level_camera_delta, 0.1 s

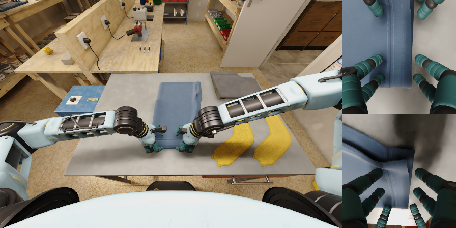R 48 505 199, -34 94 6, -2 6 -100, 50, tips 19 -33 131, 19 33 131, -19 33 131, -19 -33 131. L -62 505 199, 34 94 7, 3 6 -100, 49, tips 19 33 131, 19 -33 131, -19 -33 131, -19 33 131. Base. Head 0 55. Camera 662, 0 82 57, 100 0 0

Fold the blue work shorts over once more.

R500510500500500500500t500500500i500500500m500500500r500501500 L500510500500500500501t500500500i500500500m500501500r500499500 B500500500
